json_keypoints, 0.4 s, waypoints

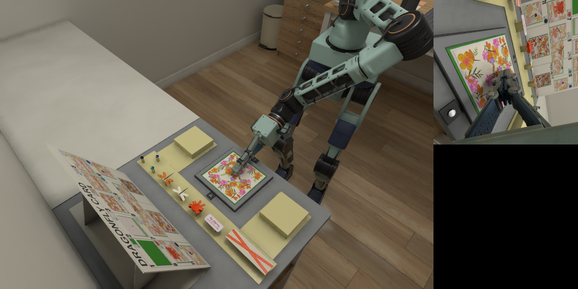R 665 -25 34, 88 -9 -47, 47 -5 88, 0. Base. Camera 1154 301 778, -52 -44 -74, -65 76 0
{"arm": {"points": [559.7, -14.1, 90.6, 660.2, -24.4, 25.2, 669.6, -25.3, 42.8]}, "base": [0.0, 0.0, 0.000]}

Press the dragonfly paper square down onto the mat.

{"arm": {"points": [567.5, -15.7, 76.3, 668.0, -26.2, 10.9, 677.4, -27.1, 28.6]}, "base": [-0.1, 0.0, 0.000]}
